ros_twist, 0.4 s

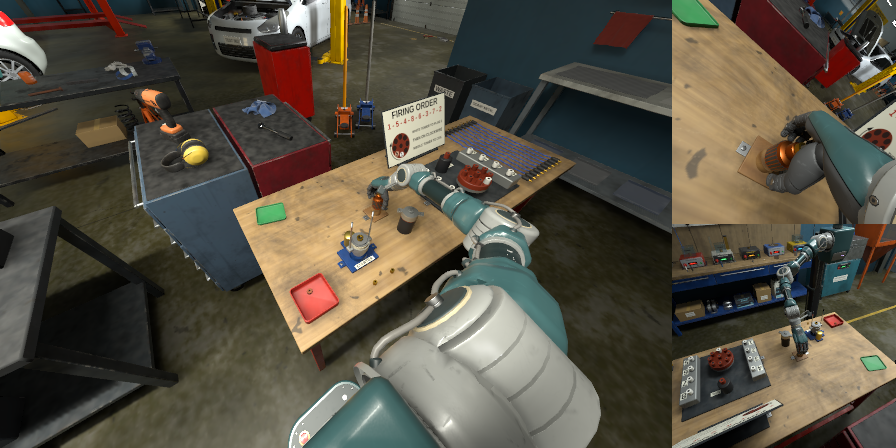R 521 -582 918, 1 -1 -100, 100 -8 1, 62, tips 15 8 125, 21 85 125, 4 86 125, -12 87 122, -28 88 109. Base. Head -38 50. Camera 113 -54 1552, 50 -39 -77, -62 -79 0

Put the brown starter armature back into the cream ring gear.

twist: {linear: {x: 0.001, y: 0.000, z: 0.000}, angular: {x: 0.00, y: 0.00, z: 0.00}}
gripper: {position: 0.041}
thumb: {thumb_x: 0.000, thumb_y: 0.029, thumb_z: 0.000}
index: {index_x: 0.000, index_y: -0.032, index_z: 0.000}
middle: {middle_x: 0.000, middle_y: -0.030, middle_z: 0.000}
ring: {ring_x: 0.000, ring_y: -0.030, ring_z: 0.000}
little: {little_x: 0.001, little_y: -0.031, little_z: 0.000}
cmd_vel: {linear: {x: 0.000, y: 0.000}, angular: {z: 0.000}}
head: {pan: 0.00, tilt: 0.00}
